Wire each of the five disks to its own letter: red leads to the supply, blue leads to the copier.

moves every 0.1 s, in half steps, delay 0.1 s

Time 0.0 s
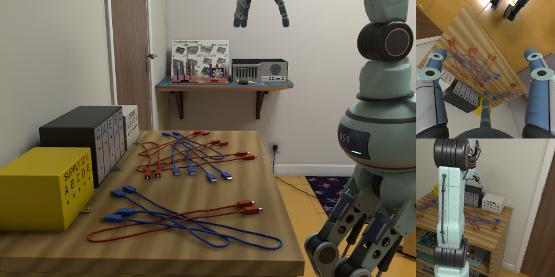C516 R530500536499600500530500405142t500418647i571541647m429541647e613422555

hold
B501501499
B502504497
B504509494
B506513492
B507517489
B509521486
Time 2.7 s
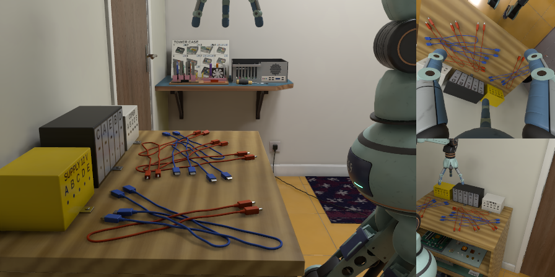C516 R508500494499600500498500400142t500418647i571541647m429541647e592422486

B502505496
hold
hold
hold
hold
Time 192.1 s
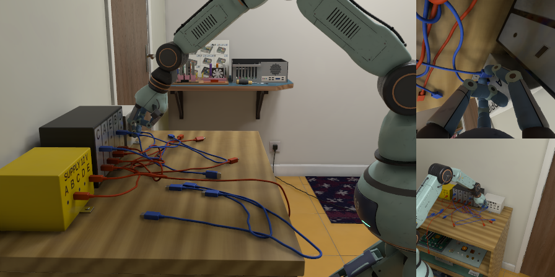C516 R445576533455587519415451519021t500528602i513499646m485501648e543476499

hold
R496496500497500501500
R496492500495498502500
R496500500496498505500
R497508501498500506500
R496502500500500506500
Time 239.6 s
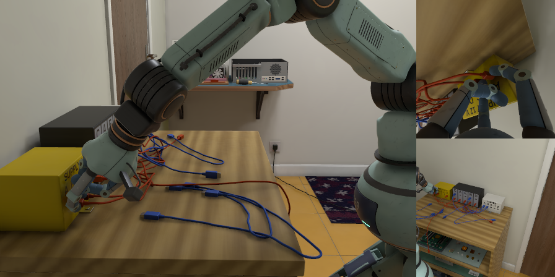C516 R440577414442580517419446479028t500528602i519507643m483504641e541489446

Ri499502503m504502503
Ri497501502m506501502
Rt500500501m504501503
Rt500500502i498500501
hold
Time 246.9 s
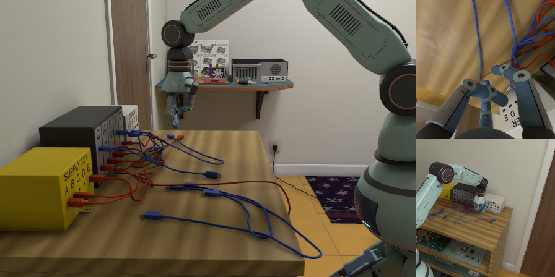C516 R475570537499600500400499505031t500528602i519510647m482510646e548473504

R484500552502570501500
R484500554502570501500
R482500553500570500500
R482500553500570500500
R483500549502570501500
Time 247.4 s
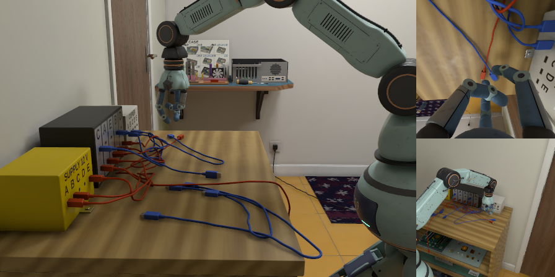C516 R471570552499600500425499566031t500528602i519510647m482510646e544481512

R487500544502560501500
R488500536502548501500
R492502521500528500500
R498502506500510500500
hold
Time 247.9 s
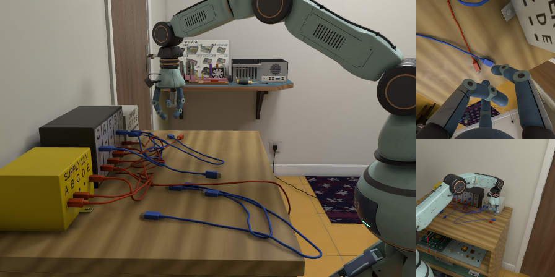C516 R467570562500600501466499594031t500528602i519510647m482510646e540489518

hold
R501514498500496500500
R503532497500492500500
R504552495500490500500
R503562493500490500500
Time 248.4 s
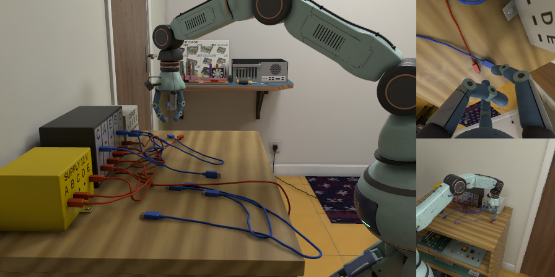C516 R467573562499600501464499593031t500528602i519510647m482510646e540490518

R503556493
R502540494
R501520496
R501506498
hold
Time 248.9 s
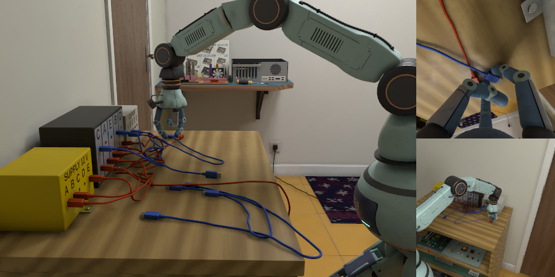C516 R468586560499600501460499592031t500528602i518510647m482510646e538493518

hold
Ri499501500
R500498500
hold
hold
Ri500499500
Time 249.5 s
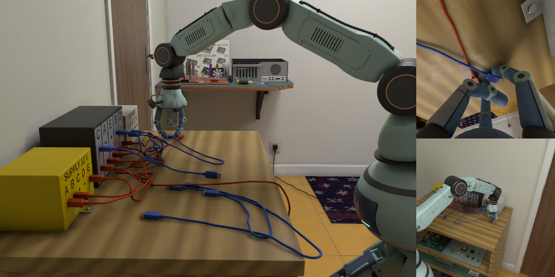C516 R468585560499600501460499592031t500528602i518511647m482510646e538492518

hold
Ri492494500m508495501
Ri490494499m509495500
Ri489494498m510494498
Ri487494496m513494496
Ri486495495m514495495
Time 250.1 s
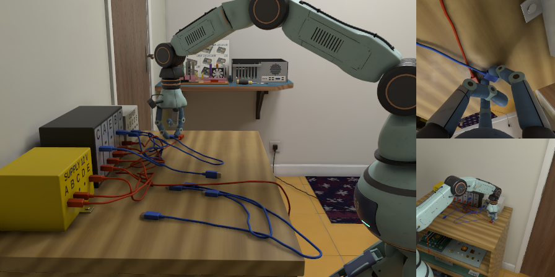C516 R468585560499600501460499592024t500528602i514506648m485507648e538492518

hold
R500502500i486498495m514497495
hold
hold
hold
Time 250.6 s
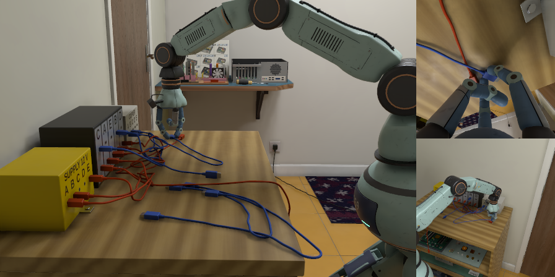C516 R468585560499600501460498592022t500528602i514504649m486505649e538492518

hold
R501484498
R503464493500498500500
R501440481502496501500
R496430464501492503500
R489442438501478503500
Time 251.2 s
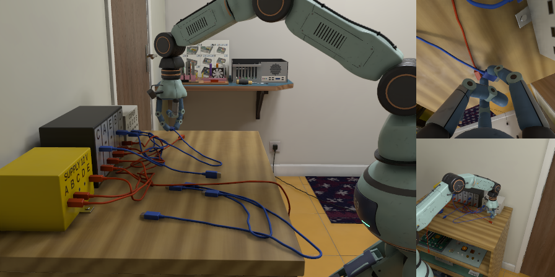C516 R468576557499600502458497591022t500528602i514504649m486505649e540488516

R483462414501464503500
R479474398500458504500
R476476395500458504500
R477478397500460504500
R475478396500458504500
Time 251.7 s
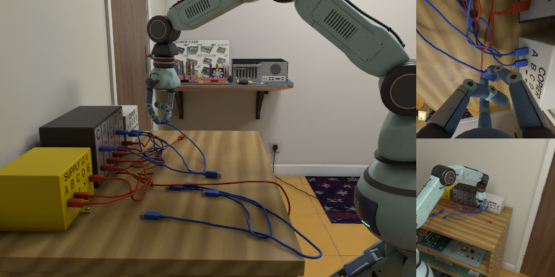C516 R463566532494600502430494571022t500528602i514504649m486505649e544477504

R475480396500458504500
R475480396500458504500
R478484395500458504500
R478488395500458506500
R475494396500460506500
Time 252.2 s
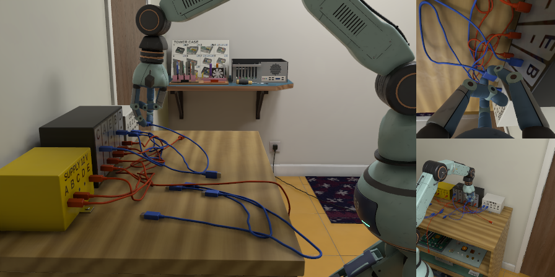C516 R457561503489599500408490538022t500528603i514504649m486505649e545473492

R475500396498460506500
R475506403497460503500
R475512415499462504500
R474522445499476504500
R479528477
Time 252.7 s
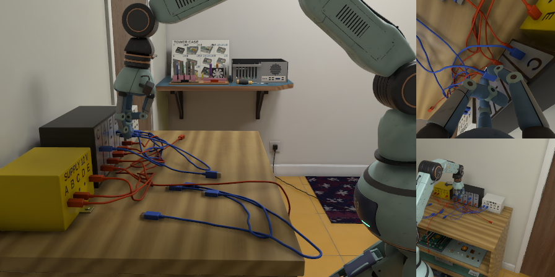C516 R450563478486599495401486502022t500528602i514504649m486505649e542475482

R487520495
hold
hold
hold
Ri492499496m509499496
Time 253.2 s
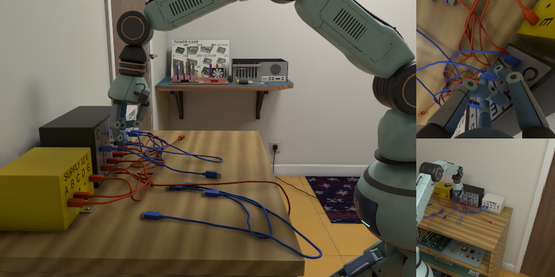C516 R448566476485599494401485502022t500528602i514504649m486505649e539479481

Ri485495492m515495492
hold
Ri485497493
Rm514498494
hold
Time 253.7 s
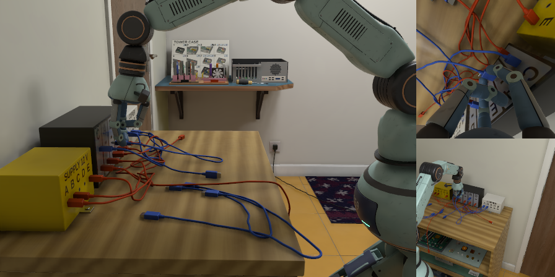C516 R448566476485599494401485502022t500528603i514502648m486502648e539478481

hold
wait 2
R489500500504504500500
R480502501509508499500
R485504499507506498500
hold
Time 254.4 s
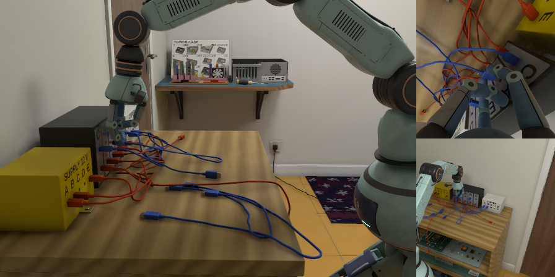C516 R445566476486599498401486504022t500528603i514502648m486502648e538481480

R500498500
hold
hold
R497502501500502500500
R496502500502502501500
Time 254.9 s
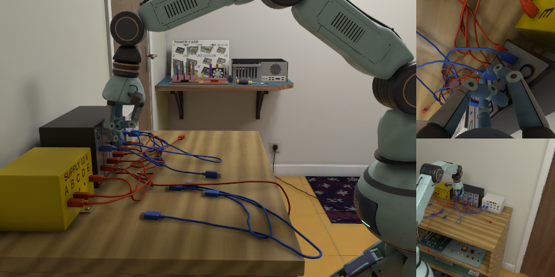C516 R445566476486599499401486505022t500528602i514502648m486502648e537481480

R494502500
R494500500499500502500
R494500500499500508500
R495498502501500513500
R496498500500500511500t500499496
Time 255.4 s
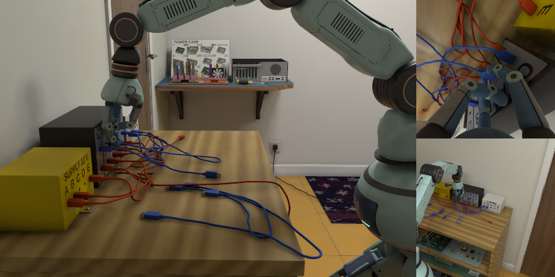C516 R443566476483599500402483506021t500528603i514502648m486502648e537481480

Rt500498497
Rt500499495i486500494
Rt500501499
R498500499501500503500t500501501i486501495
R498500499505500510500
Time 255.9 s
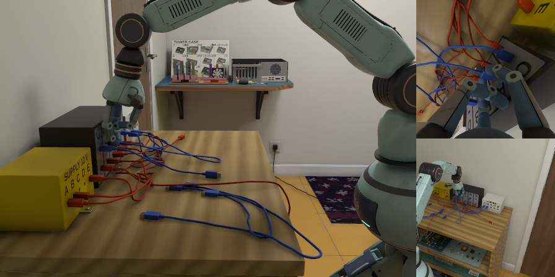C516 R443566476479598500402479506020t500527598i513500647m485501648e539479480

R501500498506500519500
R501500498506500524500
R500500500503500525500
R500500500502500524500
R500500500500498523500
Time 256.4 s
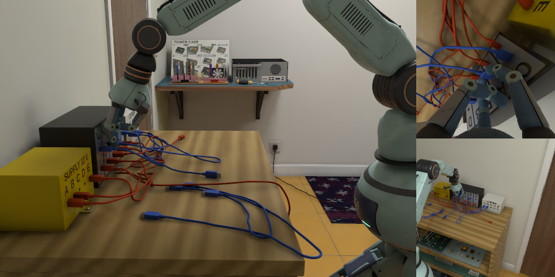C516 R443566476463593504407463505021t500527600i513500647m485501648e545473479

R498500499501498515500
hold
R494496498
R494494500
R496500500
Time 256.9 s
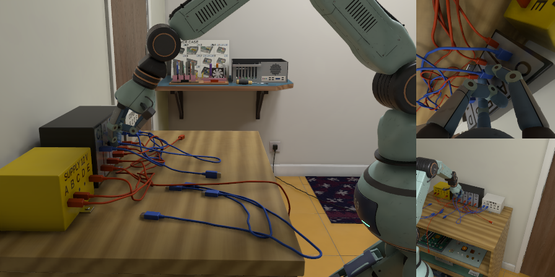C516 R443566476453588504412453504021t500528600i513499647m485500647e548470479

R496506500
R496500500
R496492500
R496498500
R496506500
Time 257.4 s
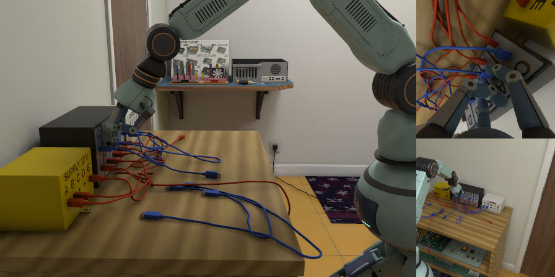C516 R442566476453588504412453504021t500527600i513499647m485500647e548470479

R496500499
R496492499
R496498500
R496508500
R496506500
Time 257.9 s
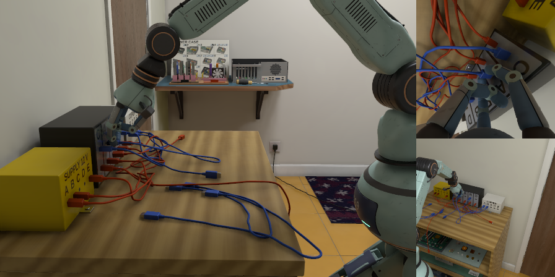C516 R442566476453588504412453504021t500528600i513499647m485500647e547470479

R496496500
hold
hold
hold
hold
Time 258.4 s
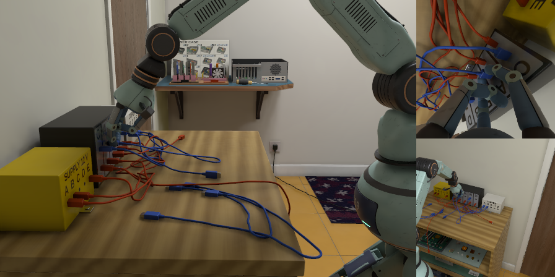C516 R442566476453588504412453504021t500527600i513499647m485500647e547470479

R496494499
R496492499497500501500
R496502500
R496510500
R496502499
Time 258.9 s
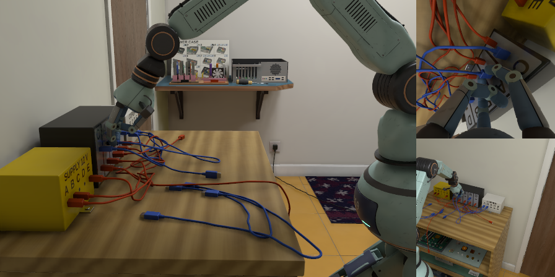C516 R442566476453588503412453504021t500528600i513499647m485500647e547470480

R496492499501500503500
R496498500500500504500
R496506499500500504500
R496502500500500504500
R496492500500500504500
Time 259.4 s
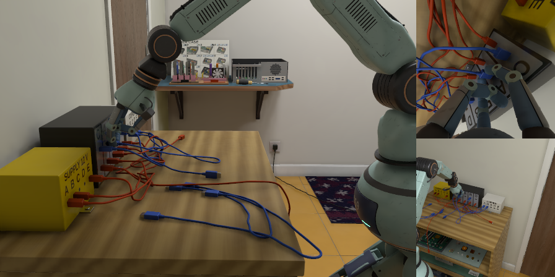C516 R442567476451587503413451504021t500527600i513499647m485500647e548470479

R496498500499500504500
R496508499499500504500
R498502499500500504500
R498492499
R498500499501500503500
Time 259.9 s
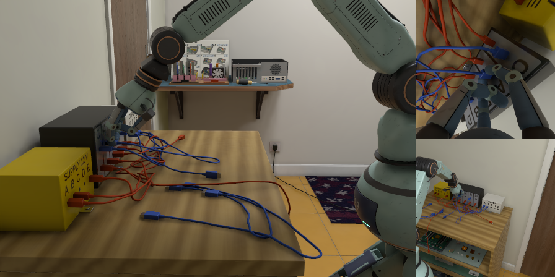C516 R441566476448585503415448504021t500528600i513500647m485500647e548469479

R498508499500500504500
R498504499
R498500499500500504500
hold
hold
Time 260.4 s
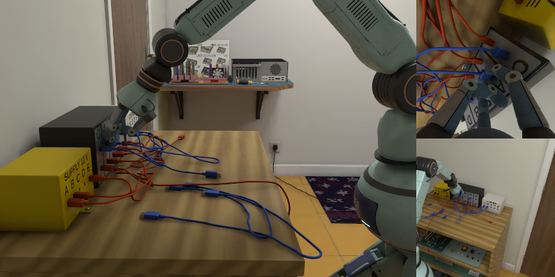C516 R441566476445583504417445504021t500527600i513500647m485500647e549468479

hold
R497496501497500501500
R497494501497500503500
R497502501
R498506499499500504500
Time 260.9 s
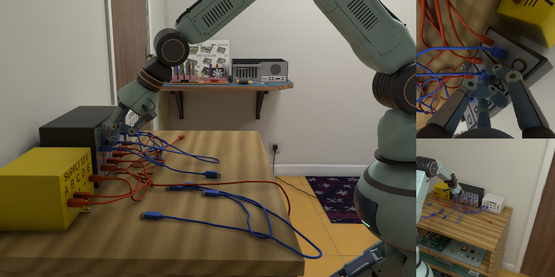C516 R441566476444583502417444505021t500528600i513499647m485500647e549468480

R498500499500500506500
R496496500
R496500500
R496506500499500502500
R496504500
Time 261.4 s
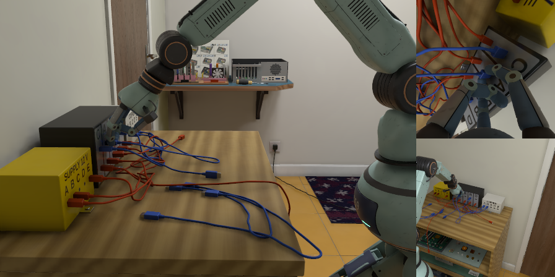C516 R441566476442581502419442505021t500527600i513499647m485500647e550468480

R496500500
R498500499
R503502499
R506502500
R506502500
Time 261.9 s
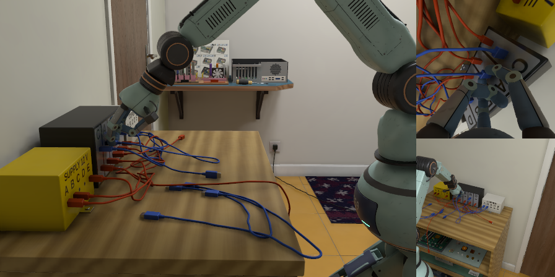C516 R442566476441581502419441505021t500528600i513500647m485501647e550468480

hold
hold
hold
Rt500501502i509505500m492505500
Rt500501500i508504499m492504499
Rt500500499i508504499m492504499
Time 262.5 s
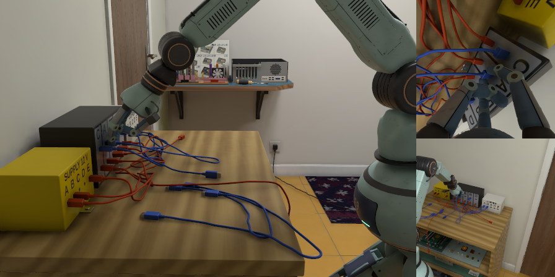C516 R442567476441581502419441505025t500528601i516503647m483504648e550467480

Rt500500499i505504500m495504500
Ri500504500m501503500
Rt500500501i498503500m503503500
Rt500500501i497502500m504502500
Rt500500502
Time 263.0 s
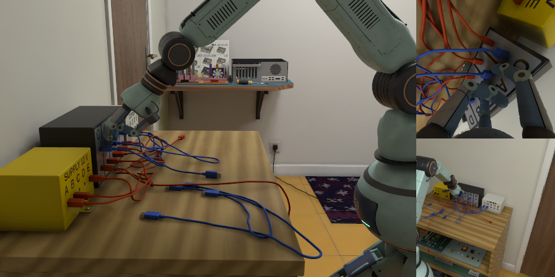C516 R442567476441581502419441505032t500528601i520509647m480509647e550467480

hold
Ri499501500
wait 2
R506484500
R513470501500498500500
R522470500501486496500
R528476500503470493500
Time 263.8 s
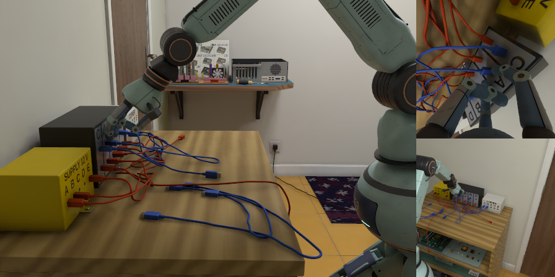C516 R444563476441581502419441505031t500528602i518511647m482510647e553465480

R529488503504456491500
R527496502504450491500
R528500500504444489500
R533502498507436488500
R537504499507432488500
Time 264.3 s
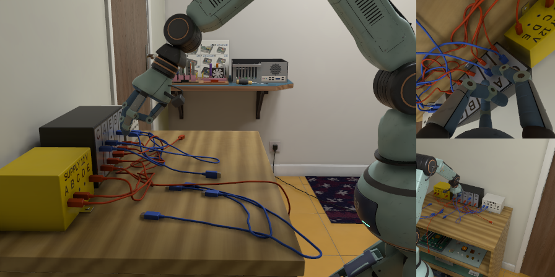C516 R452560476452586483420449469031t500528602i518511647m482510647e556462484

R539506500505430487500
R539508498507430488500
R539508498511432494500
R539508498513434499500
R539510498516432502500
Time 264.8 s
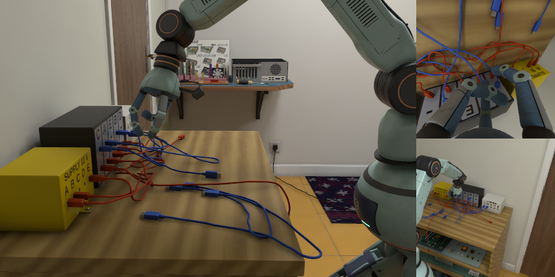C516 R463562475477592467451460423031t500528602i518511647m482510647e554465487

R539510498516434504500
R540510496515434506500
R540510496515432506500
R540510496516432504500
R540510496516432504500
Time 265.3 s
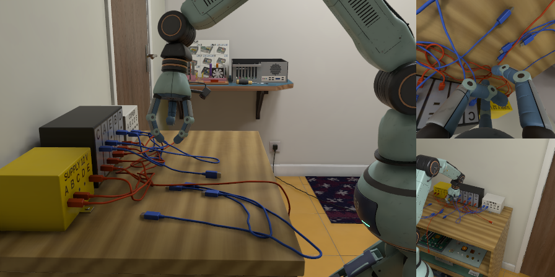C516 R475565474493596472510472404031t500528603i518511647m482510647e555464486

R540510496515434506500
R540510496517434506500
R540508496518434505500
R540510496516434504500
R542510497515434506500
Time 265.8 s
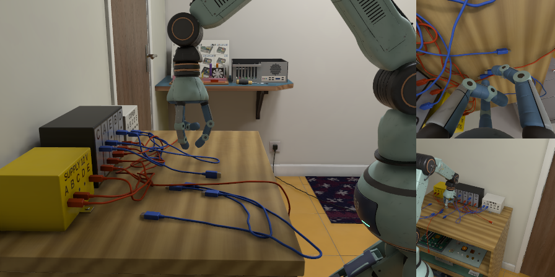C516 R486568474502599486567488427031t500528602i518511647m482510647e559461483

R540508496513438505500
R534508496512446502500
R522506498509462504500
hold
R502500501
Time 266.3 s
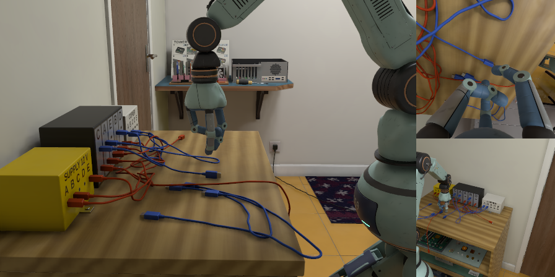C516 R496570473502600499596498471031t500528602i518511647m482510647e565457480

R500500500501500498500
hold
hold
R496508500496500488500
R490514503492500476500
